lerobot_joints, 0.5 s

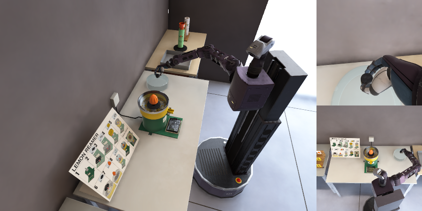R joints 57 78 -78 70 97 -16 47, 543 -510 847, 46 44 -77, 69 -73 0, 26, tips 12 19 104, 20 56 105, 5 58 105, -8 34 53, -17 33 48. Torso joints 611. Base. Camera 600 804 1823, -3 -70 -72, -100 6 -2
{"j1.pos": 56.6, "j2.pos": 77.6, "j3.pos": -78.1, "j4.pos": 70.0, "j5.pos": 96.8, "j6.pos": -16.3, "j7.pos": 46.7, "grip.pos": 32, "thumb_x.pos": 12.3, "thumb_y.pos": 18.5, "thumb_z.pos": 104.4, "index_x.pos": 19.8, "index_y.pos": 56.1, "index_z.pos": 105.2, "middle_x.pos": 5.0, "middle_y.pos": 58.0, "middle_z.pos": 105.2, "ring_x.pos": -8.2, "ring_y.pos": 33.6, "ring_z.pos": 53.2, "little_x.pos": -17.5, "little_y.pos": 32.8, "little_z.pos": 48.1, "t1.pos": 611.3, "forward.pos": 0.0, "left.pos": 0.0, "turn_left.pos": 0.0}

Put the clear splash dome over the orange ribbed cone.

{"j1.pos": 61.3, "j2.pos": 80.8, "j3.pos": -75.9, "j4.pos": 74.4, "j5.pos": 91.0, "j6.pos": -22.9, "j7.pos": 52.3, "grip.pos": 13, "thumb_x.pos": 14.3, "thumb_y.pos": 31.6, "thumb_z.pos": 101.7, "index_x.pos": 19.1, "index_y.pos": 49.7, "index_z.pos": 103.7, "middle_x.pos": 5.0, "middle_y.pos": 51.6, "middle_z.pos": 103.2, "ring_x.pos": -8.1, "ring_y.pos": 33.5, "ring_z.pos": 50.0, "little_x.pos": -17.4, "little_y.pos": 32.9, "little_z.pos": 45.6, "t1.pos": 611.4, "forward.pos": 0.0, "left.pos": 0.0, "turn_left.pos": 0.0}
